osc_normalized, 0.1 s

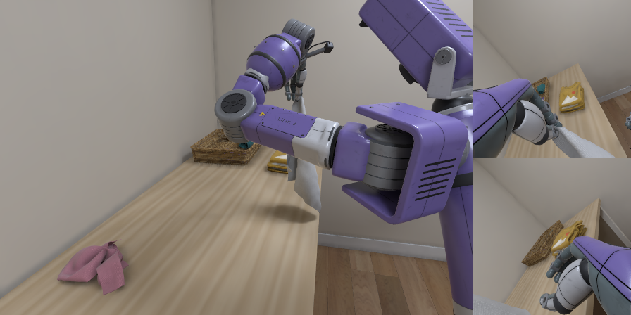R 523 -94 951, 49 85 -18, 86 -50 0, 27, tips 15 26 124, 21 68 126, 4 68 125, -13 68 121. L 539 75 1208, 14 -12 -98, -89 41 -17, 0, tips 12 -43 124, 22 -48 125, 4 -49 126, -13 -47 122. Base. Camera -318 634 1333, 88 -36 -30, -38 -92 -3

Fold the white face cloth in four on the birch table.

[0.000, 0.000, 0.000, 0.000, 0.000, 0.000, 0.43, 0.000, 0.000, 0.000, 0.000, 0.000, 0.000, 0.000, 0.000, 0.000, 0.000, 0.000, 0.000, 0.000, 0.000, 0.000, 0.000, 0.000, 0.000, 1.00, 0.000, 0.000, 0.000, 0.000, 0.000, 0.000, 0.000, 0.000, 0.000, 0.000, 0.000, 0.000, 0.000, 0.000, 0.000]
